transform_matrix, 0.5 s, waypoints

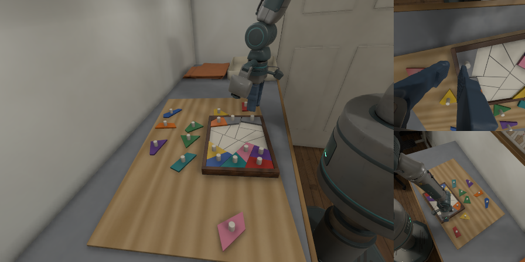R 439 5 77, 1 2 -100, -2 100 2, 22. Base. Camera 222 606 428, 52 -62 -59, -80 -59 -8
matrix: -1.000 -0.020 0.007 0.439 -0.019 1.000 0.022 0.005 -0.007 0.022 -1.000 0.077; gripper: 0.022
base: 0.000 0.000 0.000

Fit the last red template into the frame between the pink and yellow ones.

matrix: -0.986 -0.169 0.008 0.500 -0.169 0.986 -0.001 -0.088 -0.007 -0.002 -1.000 0.058; gripper: 0.024
